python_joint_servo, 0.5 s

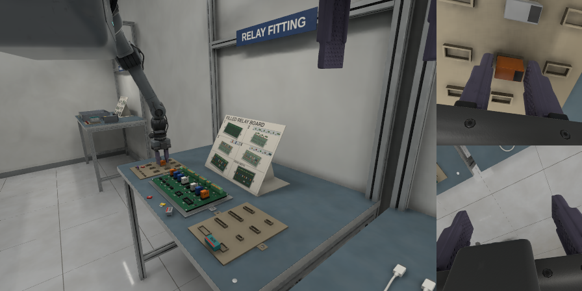R joints -8 131 7 137 -56 24 150, 329 -360 462, 0 0 -100, 0 -100 0, 94. L joints 38 74 -107 58 -23 17 14, 212 694 28, 0 0 -100, 96 27 0, 37. Torso joints 619. Base. Camera 115 -525 443, 31 91 -28, 94 -34 -4
right.servo_j([-0.145, 2.289, 0.116, 2.385, -0.975, 0.418, 2.612])
right.gripper.move(0.094)
left.servo_j([0.662, 1.289, -1.867, 1.018, -0.394, 0.293, 0.240])
left.gripper.move(0.037)
torso.move(0.619)
base.move(0.000, 0.000, 0.000)

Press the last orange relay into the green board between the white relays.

left.servo_j([0.656, 1.284, -1.865, 1.012, -0.391, 0.294, 0.245])
left.gripper.move(0.000)
